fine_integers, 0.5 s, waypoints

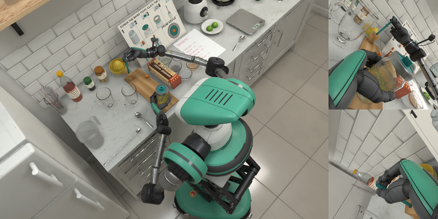R 718 -114 1096, 14 99 0, 99 -14 1, 3, tips 15 35 125, 25 52 126, 6 53 125, -10 40 61, -21 40 55. L 427 -89 989, 20 -98 -8, -98 -20 1, 73, tips 15 -3 124, 21 -90 125, 4 -91 125, -12 -92 121, -27 -90 109. Base. Camera -217 461 2229, 40 -33 -85, -78 -62 -12
71752,-11400,109561,-13154,-11456,-13166,260,1512,3500,12451,2472,5178,12608,596,5342,12482,-967,4048,6056,-2088,4041,5466,42695,-8887,98938,14258,-11465,13052,7260,1541,-317,12434,2081,-9026,12549,374,-9129,12508,-1238,-9217,12108,-2749,-9018,10891,0,0,0

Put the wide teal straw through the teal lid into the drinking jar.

71604,-11469,113684,-13131,-11422,-13049,0,1701,5254,11851,2140,4198,12218,548,4669,12130,-1012,4181,5652,-2120,4145,5112,42682,-8871,98959,14342,-11381,13127,5790,1857,-4498,11734,2071,-6842,12441,404,-7957,12433,-1187,-8640,12129,-2756,-8889,10891,-18,-35,1
